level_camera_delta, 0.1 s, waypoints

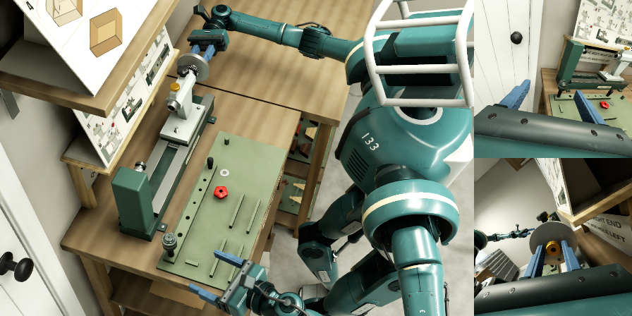R -71 1112 1155, -32 -1 -95, -90 32 30, 34. L -21 1127 520, -81 26 52, 54 1 84, 86. Base. Camera 1324, 3 80 59, 100 -4 0

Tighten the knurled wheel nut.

R500500499517500551500 L500500500500500500500 B500500500
